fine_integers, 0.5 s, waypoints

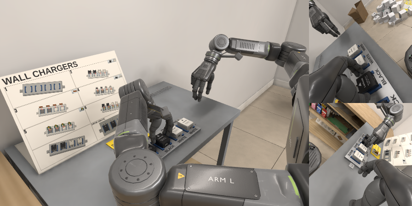R 400 -339 92, 0 0 -100, 28 96 0, 67, tips 15 6 125, 24 88 126, 6 88 125, -10 40 66, -22 39 60. L 472 -52 40, 0 0 -100, 32 95 0, 49, tips 15 -14 124, 24 -78 125, 6 -78 125, -10 -41 60, -22 -39 54. Base. Camera 232 551 525, 35 -80 -48, -91 -42 3
40035,-33853,9234,4418,31075,63,6709,1467,581,12480,2377,8817,12606,640,8763,12544,-1023,4034,6643,-2156,3869,5964,47230,-5238,4006,5103,30967,-4,4857,1477,-1422,12450,2369,-7770,12540,612,-7787,12550,-984,-4146,5956,-2166,-3948,5401,0,0,0

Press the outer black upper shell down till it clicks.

40044,-33841,9224,4427,31082,20,6729,1474,590,12482,2373,8768,12602,637,8781,12547,-1026,4040,6647,-2100,3912,5945,47212,-5312,6656,5106,30962,-8,4890,1491,-1384,12449,2367,-7837,12542,610,-7843,12545,-986,-3924,6430,-2082,-3921,5903,2,3,-2
